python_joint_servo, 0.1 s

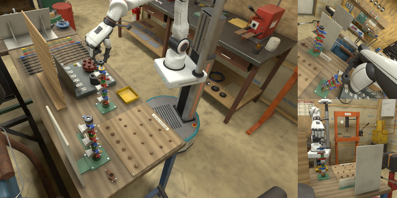R joints -16 3 95 -12 52 -17, 635 187 350, 0 -1 -100, 95 31 0, 15, tips 21 41 176, 22 90 178, 10 64 89, -14 61 80, -31 60 72. Torso joints 502. Base. Camera 755 1105 983, -30 -64 -71, -93 35 8
arm.servo_j([-0.271, 0.055, 1.664, -0.209, 0.902, -0.296])
arm.gripper.move(0.015)
arm.move_thumb(0.021, 0.041, 0.176)
arm.move_index(0.022, 0.090, 0.178)
arm.move_middle(0.010, 0.064, 0.089)
arm.move_ring(-0.014, 0.061, 0.080)
arm.move_little(-0.031, 0.060, 0.072)
torso.move(0.502)
base.move(0.000, 0.000, 0.000)

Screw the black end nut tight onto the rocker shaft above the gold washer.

arm.servo_j([-0.272, 0.054, 1.671, -0.208, 0.895, -0.292])
arm.gripper.move(0.000)
arm.move_thumb(0.022, 0.053, 0.173)
arm.move_index(0.024, 0.079, 0.175)
arm.move_ring(-0.015, 0.061, 0.080)
arm.move_little(-0.031, 0.059, 0.072)
